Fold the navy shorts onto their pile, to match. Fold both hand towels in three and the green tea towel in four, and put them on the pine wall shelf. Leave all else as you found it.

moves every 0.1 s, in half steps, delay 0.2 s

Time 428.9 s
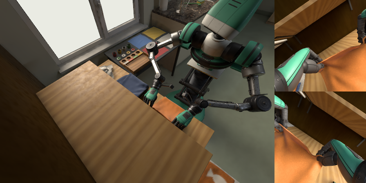C555 R510701350484589457447456427000t514541624i522553626m501551625r487547622l473549609e522669474 L546701317458589480568545558000t517455624i523445627m502452624r488453622l473451609e667674340

R480510480501500498500 L480510480e479492499
R480510480501500498500 L481508478501500498500
R481510478503500499500 L480508480501500498500
R481508478503500499500 L480508480503500499500
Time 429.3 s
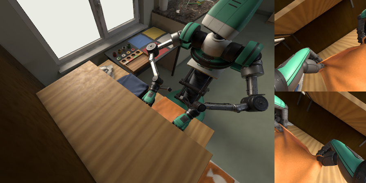C555 R507703346485590458447457427000t514541624i522553626m501551625r487547622l473549609e522669469 L542703313459590482568543559000t517455624i523445627m502452624r488453622l473451609e663673340

R481508478 L481506478503500499500
R480510480501500498500 L481506478
R480508480501500496500e503490474 L480508480501500498500
R482506480 L482508480
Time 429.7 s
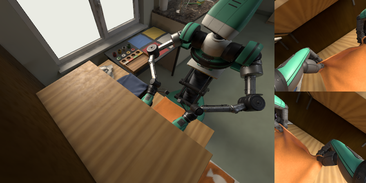C555 R503705341486590459447459426000t514541624i522553626m501551625r487547622l473549609e524669464 L538705308461591483569541560000t517455624i523445627m502452624r488453622l473451609e658672341

R485504484 L485504484502500501500
R490506488502502501500 L490504488502500501500
R491502490 L493502491
hold
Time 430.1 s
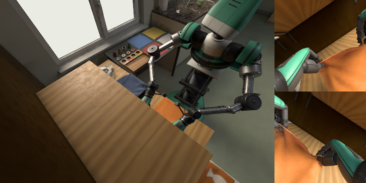C555 R499707337488591460446460426000t514541624i522553626m501550625r487547622l473549609e524668460 L534707305461591485569540560000t517455624i523445627m502452624r488453622l473451609e653672341

hold
hold
L500500500
hold
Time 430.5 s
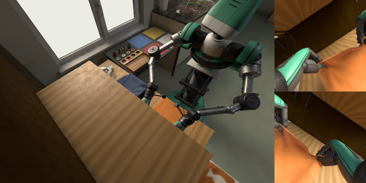C555 R498707336487591461445461426000t514541624i522553626m501550625r487547622l473549609e525668459 L533707304461591485569540560000t517455624i523445627m502452624r488453622l473451609e653672342

hold
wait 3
L500498500501500498500
hold
L500498500500500500500
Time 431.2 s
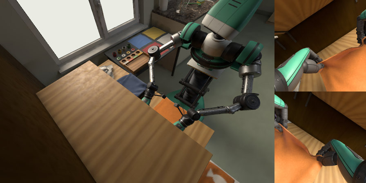C555 R498707336487591461445460426000t514541624i522553626m501550625r487547622l473549609e525668459 L533707304462591485570539560000t517455624i523445627m502452624r488453622l473451609e652672342

hold
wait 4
R499500497 L498500499
R497500497 L497500497
R494500493 L494500493
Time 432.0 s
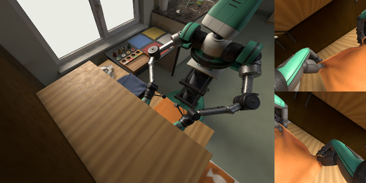C555 R498707336487591461445460426000t514541624i522553626m501550625r487547622l473549609e525668459 L533707304462591485570539560000t517455624i523445627m502452624r488453622l473451609e652671342

R490500492 L493500491497500501500
R490502488497498501500 L489502489
R488502487 L490502488497500501500
R490502488497500501500 L489500489
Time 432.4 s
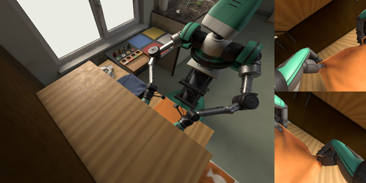C555 R496708334487591460446460426000t514541624i522553626m501550625r487547622l473549609e525667457 L531708302462591484570540560000t517455624i523445627m502452624r488453622l473451609e650671342

R489500489 L491500490497500501500
R492502493 L492500493
R496500494499500502500 L496500494
L497500497499498502500
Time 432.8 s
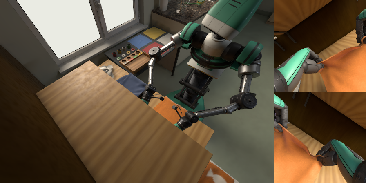C555 R494708332486590459446459426000t514541624i522553626m501551625r487547622l473549609e527668454 L529708300461591483570541559000t517455624i523445627m502452624r488453622l473451609e648671343

hold
hold
hold
hold
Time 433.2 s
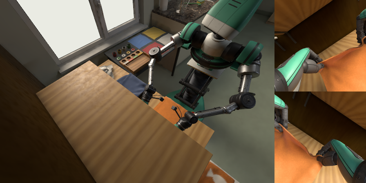C555 R494708332486590459446458427000t514541624i522553626m501551625r487547622l473549609e527668454 L529708299461590482569542559000t517455624i523445627m502452624r488453622l473451609e647671343

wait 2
R502498505 L505498504
R507498509497500501500 L510498508499500502500
R513498516497500503500 L516498515497500503500
R518498520497500503500 L519496518
R521496525497500503500 L523496524497502503500
R524498526494500504500 L527498525496500505500
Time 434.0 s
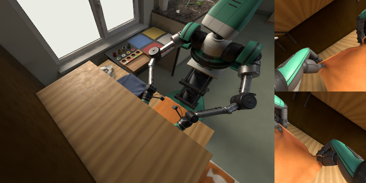C555 R496708334485589458447457427000t514541624i522553626m501551625r487547622l473549609e526669458 L531708301460589481568543559000t517455624i523445627m502452624r488453622l473451609e651673343

R526498529494500504500e492510538 L528500528496500505500e538512495
R527500529494500504500 L526500527496500505500
R526498529494500504500 L527500525493500506500
R527502529493500506500 L528504528493500506500
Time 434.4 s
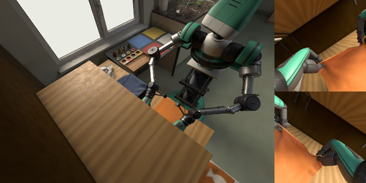C555 R500707339482587455448453429000t514541624i522553626m501551625r487547622l473549609e524672465 L536707306457588479567547557000t517455624i523445627m502452624r488453622l473451609e659676342

R526502527493500506500 L528502528493500506500
R528504528495500507500 L529504526493500506500
R526502527493500506500 L529506526493500506500
R526504527493500506500 L527506525493500506500
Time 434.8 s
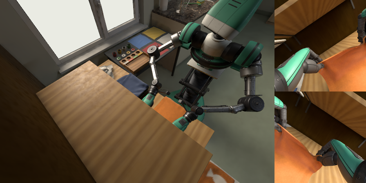C555 R506708345479584451450447431000t514541624i522553626m501551625r487547622l473549609e525676472 L542708312453585475565552555000t517455624i523445627m502452624r488453622l473451609e666680343

R526508527493500506500 L526508527493500506500
R526508527493500508500 L526508527493500508500e531514507
R524512526491500507500 L526512527491500507500
R524516526490500509500e508516529 L525516524491500507500
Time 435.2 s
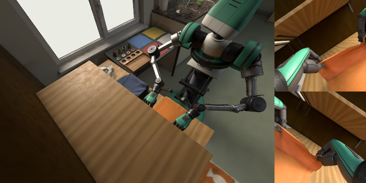C555 R511709350475581447452442434000t514541624i522553626m501551625r487547622l473549609e526680478 L547709317450581471563558553000t517455624i523445627m502452624r488453622l473451609e673684345

R524520526490500509500 L525520524490500509500
R522520525490500509500 L525522524490500509500
R523522524491500507500 L523524524493500508500
R521522523493500508500 L522522521493500508500
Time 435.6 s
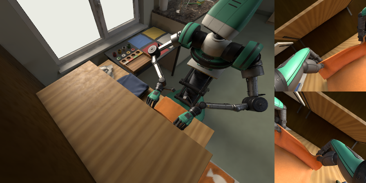C555 R516712355470576442456435438000t514541624i522553626m501551625r487547622l473549609e528684484 L552712322445576465559565548000t517455624i523445627m502452624r488453622l473451609e679688348

R520524520493500508500 L520526520491500507500
R518526520491500507500 L520528520491500507500
R518530520491500507500 L518528520492500510500
R516530519491500507500 L517530517493500508500
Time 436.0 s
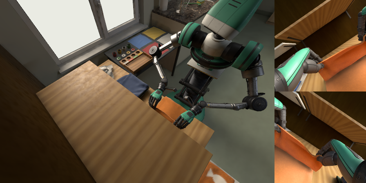C555 R520717359466571438460429442000t514541624i522553626m501551625r487547622l473549609e532688488 L556717326441571461556570544000t517455624i523445627m502452624r488453622l473451609e683693353

R513532516493500508500 L515534516493500508500
R512532513493500508500 L514532514493500508500
R510530512493500506500 L513532511493500506500e509514516
R507526509494502504500 L510528508493500506500
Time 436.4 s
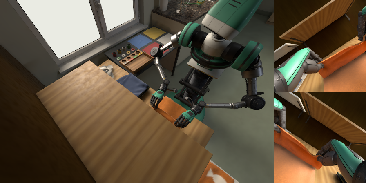C555 R524724363463564433465424446000t514541624i522553626m501551625r487547622l473549609e535693491 L560724330437565457551576540000t517455624i523445627m502452624r488453622l473451609e686698358

R506522507494502504500 L507522505494500504500
R505516504497500503500e503502499 L503516503497500503500
hold
L502502501
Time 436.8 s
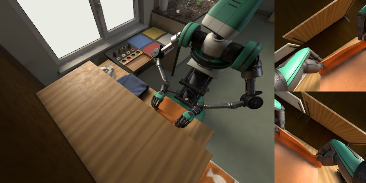C555 R525728364460561431467421449000t514541624i522553626m501551625r487547622l473549609e538695491 L561728331435561455549579537000t517455624i523445627m502452624r488453622l473451609e687700360

R499500502
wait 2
R504502501 L504502501
R509506504503500499500 L507504503503500499500
R513508505503500497500 L511508504503500497500
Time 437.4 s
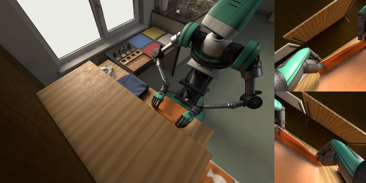C555 R526729365460561431467421449000t514541624i522553626m501551625r487547622l473549609e537695491 L561729332435561455549579537000t517455624i523445627m502452624r488453622l473451609e687700361

R513506505503500497500 L511506504503500497500
hold
R502500501503500499500
R500500500 L500500500
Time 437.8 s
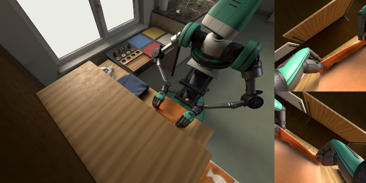C555 R528730365461563432466422447000t514541624i522553626m501551625r487547622l473549609e538695492 L563730333436563456550578538000t517455624i523445627m502452624r488453622l473451609e689699361

hold
hold
Rt507544473i496471485 Lt504459473
Rt505531483i497481491m503494496r500505501l498505501 Lt502471484i497521491m502504497r499495500l499495501
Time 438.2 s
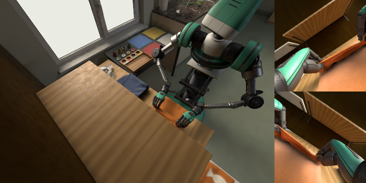C555 R528730365462563433465423447000t514541624i522553626m501551625r487547622l473549609e538695492 L563730333436563456550578539000t517455624i523445627m502452624r488453622l473451609e689699361

Rt502505496i499503499m502509500r500511500l497515501 Lt499499497i498501498m502488502r498485501l498488501
Rt501485500i499515499m502517501r499520500l499521500 Lt498519500i499486499m501481501r499476502l499481501
Rt500481500m501519501r500516500 Lt498523500i500487498m501481501r500482500l500481500
Rt500478501i498516498m501514500r501510500l501508499 Lt498525501i500485498m501485500r502490499l501488499
Rt500490501i499507500m500505500r501506500l501505499 Lt499510500i500494499m501494500r501497498
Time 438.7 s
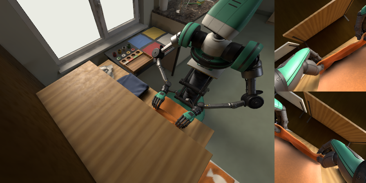C555 R528731365462563433465423447018t515532624i522564626m504565625r487565622l471568610e538695492 L563730333436563456550578539017t516467624i521435626m503436625r486433623l471433611e689699361

Rt500498500i500502500 Lt500502500i500499500l501498499
Rt500502500 Lm500501500
Rm500499500 Lt500498501
hold
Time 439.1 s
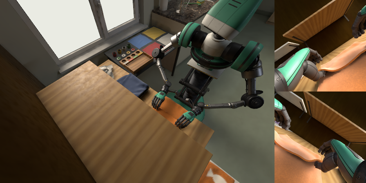C555 R528731365462563433465423447033t515523624i521570625m504570625r488571622l472573609e538695492 L563730333436563456550578539032t515477624i521430625m504430625r487430621l472427609e689699361

Lt500499500
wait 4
R503498503t500494500i500506500m500506500r500506500l501506500 L505500504503500499500t500506500i500494500m500494500r500494500l500494500
R507498509501500498500 L507498509
R514498514503502497500 L513498516503500497500
R517496517503502497500l500502500 L516498519504500495500m500498500
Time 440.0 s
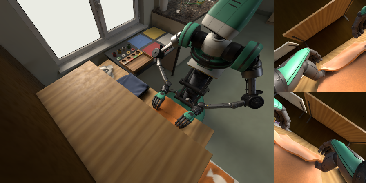C555 R529730366462564433465423447040t515519624i521574625m504574625r488575622l473577609e538695492 L564730333436564457550577540039t515480624i521426625m504426625r487425621l472423609e689699361

R519494522 L521496523
R522492525501500498500 L523492524
R526490527 L526490527
R526490527 L524488526
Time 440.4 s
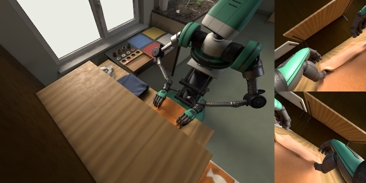C555 R533729371463566434463425446044t515517624i521576625m504576625r488576622l473579609e538694496 L568729338438566458552575541043t515482624i521424625m504424625r487424621l472421609e693698361

R526490527499500502500 L524490526497500501500
R524488526497500503500 L525488524497500503500e522490500
R524488526497500503500 L526488527497500503500
R524486526497500503500e497490518 L526488527497500503500
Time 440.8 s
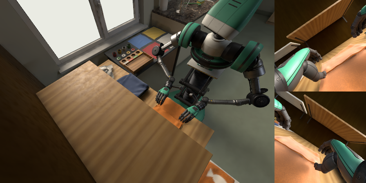C555 R538727376462565434464424446044t515517624i521576625m504576625r488576622l473579609e539694500 L573727343437565457551576540043t515482624i521424625m504424625r487424621l472421609e698696362

R524486526497500503500 L526490527
R524488526497500503500 L527488525497500503500
R526492527 L527490525497500503500
R524492526497500503500 L527492525497500503500
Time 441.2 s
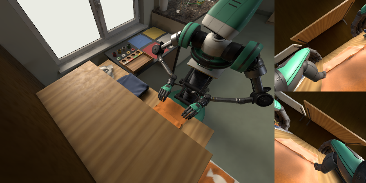C555 R543725381461562432465422448044t515517624i521576625m504576625r488576622l473579609e539692504 L578725348436563456550578539043t515482624i521424625m504424625r487424621l472421609e703694362

R524496526496500505500 L527496525497500503500
R524498528493500506500 L527498525494500504500
R526502529493500506500 L527504525493500506500
R526504527493500506500 L527504525493500508500
